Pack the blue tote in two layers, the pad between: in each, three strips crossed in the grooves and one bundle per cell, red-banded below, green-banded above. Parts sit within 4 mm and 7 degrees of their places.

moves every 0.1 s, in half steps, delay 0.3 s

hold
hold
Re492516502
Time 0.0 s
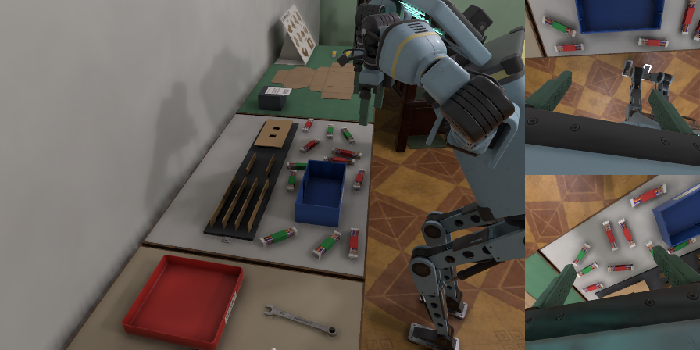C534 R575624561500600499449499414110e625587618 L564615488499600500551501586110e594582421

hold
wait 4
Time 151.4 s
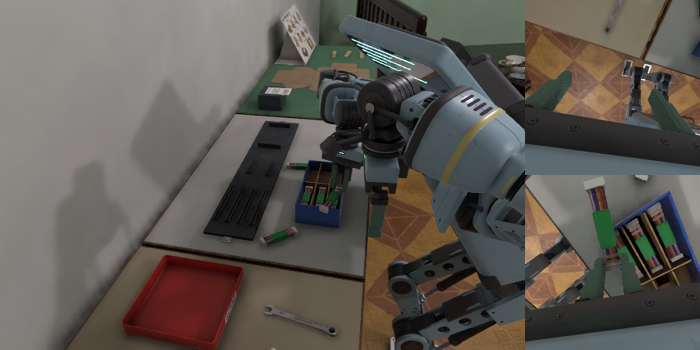C534 R545665481492599487416500554022e550623561 L543615388500600500518501598110e595582336

R520496608510478494500
R520496606512478496500
R517498596510480496500
R513498570508486496500
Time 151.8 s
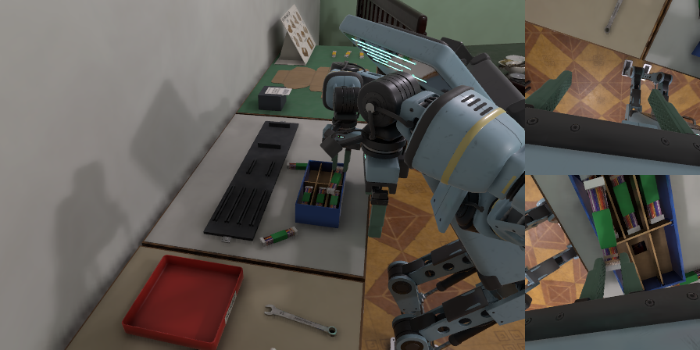C534 R549665504497600493408500539022e562623580 L543615388500600500518501598110e595582336

R507498544506490498500
R502498520
R500500506
hold
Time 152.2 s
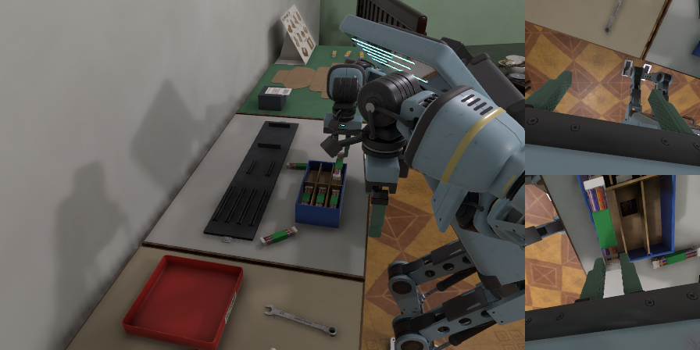C534 R553664522500600499404500527022e575625594 L543615388500600499518501598110e595582336

hold
R500514500
R500530500
R500546500e504520504
R500550500e506518506
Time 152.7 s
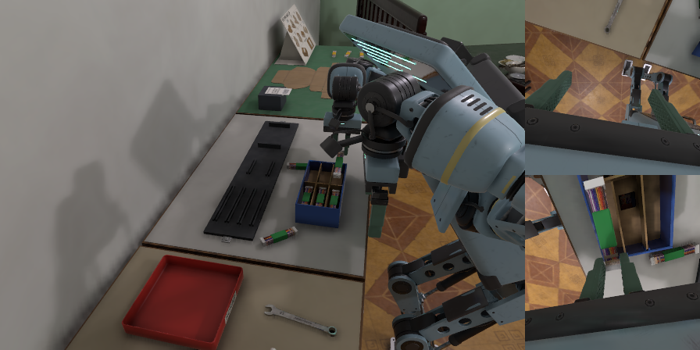C534 R553664523500600500403500525022e576625595 L543615388500600499518501598110e595582336

R500540500
R502526500500500500503
R500512500
R500504500
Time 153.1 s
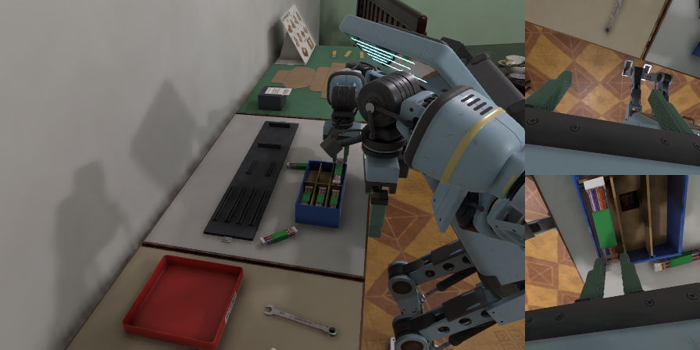C534 R552673524500600500403500525022e577628596 L543615388500600499518501598110e595582336

hold
hold
hold
hold
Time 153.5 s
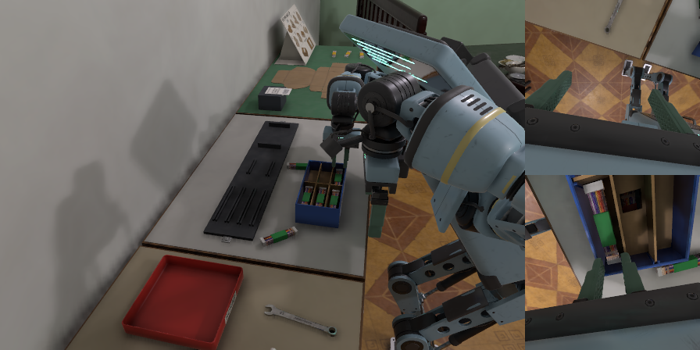C534 R553676524500600500403500525025e577630596 L543615388500600499518501598110e595582336

hold
R498484498
R492470490498504502500
R473472462496516502500
R453482435496526502508
R439494417494534502500
R435504411492538504500e433494427
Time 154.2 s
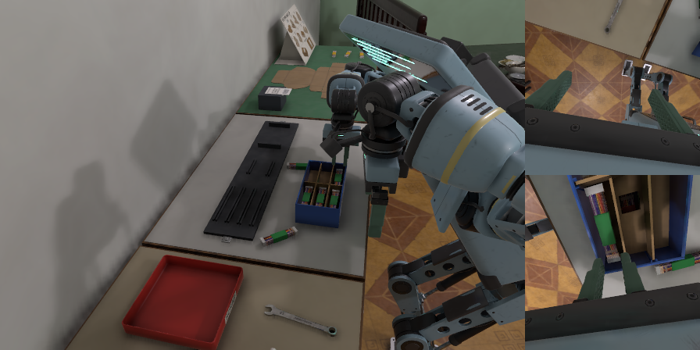C534 R552674523500600500403500526025e577629595 L543615388500600499518501598110e595582336

R435508409492538504500
R433506409494538506500
R433506409494538506500
R431506409494538508500
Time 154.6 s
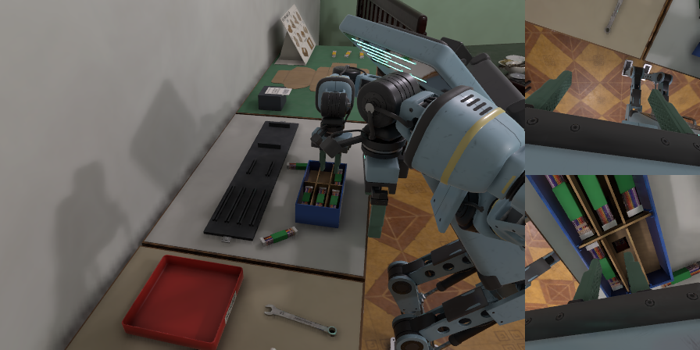C534 R540671506498600496412500548033e563628582 L543615388500600499518501598110e595582336

R431508409494538508500
R433508411494536508500
R433506413494536508500
R437506419494534508500
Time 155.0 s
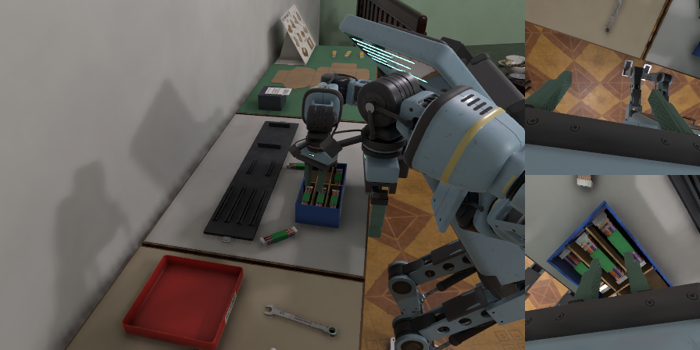C534 R526672487492599493429500571033e551628564 L543615388500600499518501598110e595582336

R453504439496526508500
R469502462498516506500
R486500484498508504500
hold
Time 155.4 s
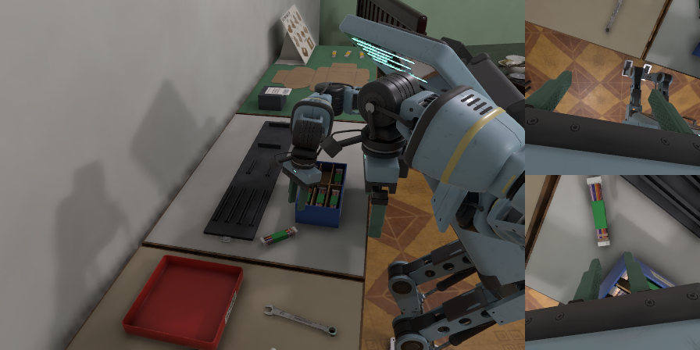C534 R512674468486599492450500587033e545628545 L543615388500600499518501598110e595582336

hold
hold
hold
R506510502500500500496
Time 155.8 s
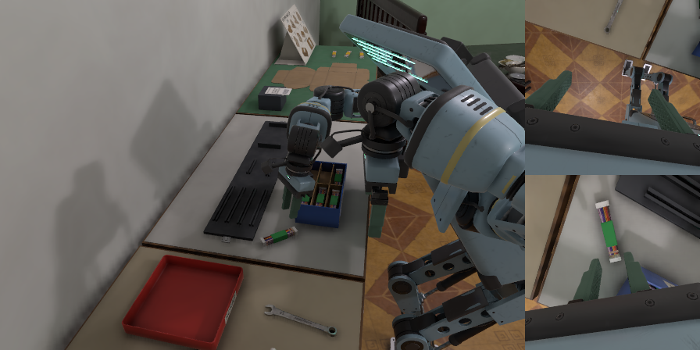C534 R508674463483598492458500591033e544628539 L543615388500600499518501598110e595582336

R512522504
R512544504
R510560504
R506560502
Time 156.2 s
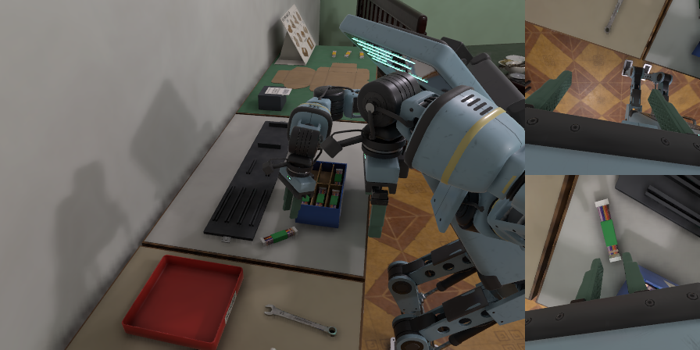C534 R509675463482598492458500591029e544629540 L543615388500600499518501598110e595582336

R502548500500498500500
R500534500
R500522500e500504500
R500512500
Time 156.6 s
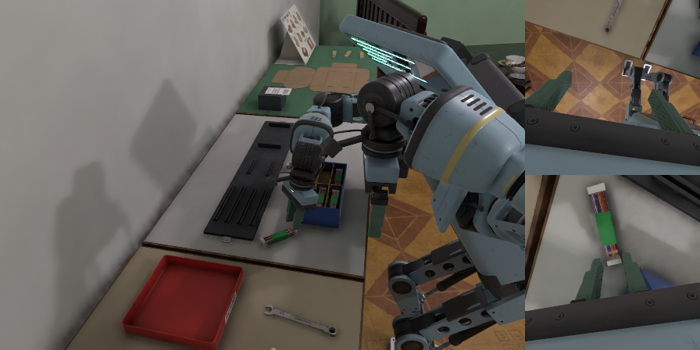C534 R511687464483598492458500591029e544635541 L543615388500600499518501598110e595582336

hold
hold
R500498500500500500491
hold
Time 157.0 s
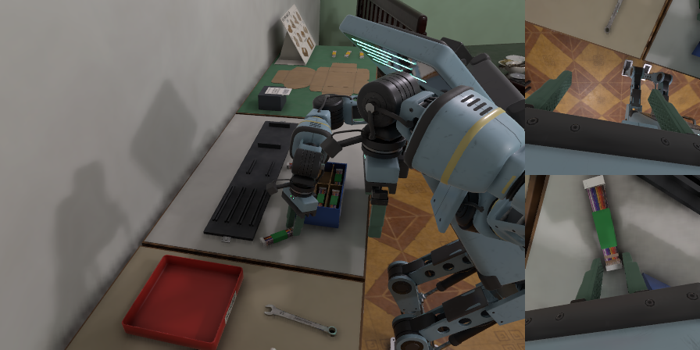C534 R510691464483598492457500590029e544637541 L543615388500600499518501598110e595582336

R500500500
hold
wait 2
R500486500
R500470500
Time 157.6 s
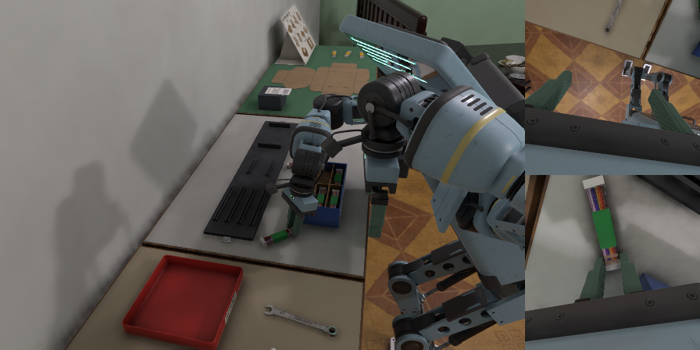C534 R510691464483598492457500590022e544637541 L543615388500600499518501598110e595582336

R500444500
R500422502
R506412516502494498500
R519422534502486496500
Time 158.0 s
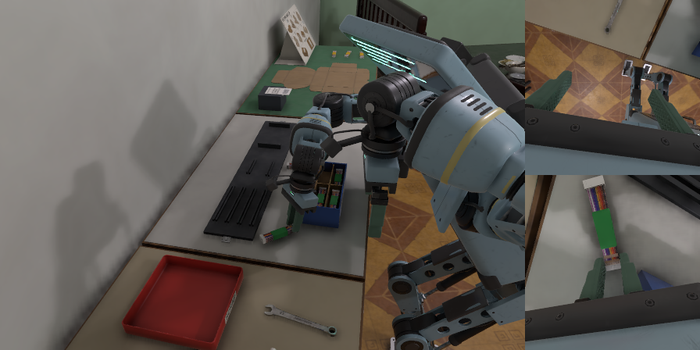C534 R511687464483598492457500590022e544635541 L543615388500600499518501598110e595582336

R531448560502478494500
R541480577504470494500
R545494585504466494500
R547496587506464492500
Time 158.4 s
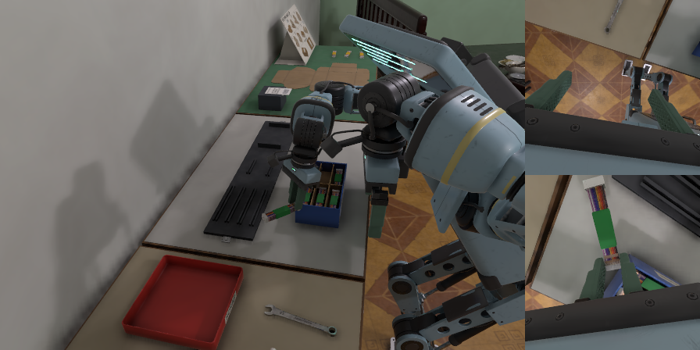C534 R513669469485598491451500587022e545626545 L543615388500600499518501598110e595582336

R545496587506464492500
R545496587506464494500
R545496589506466494500
R545496589506466494500
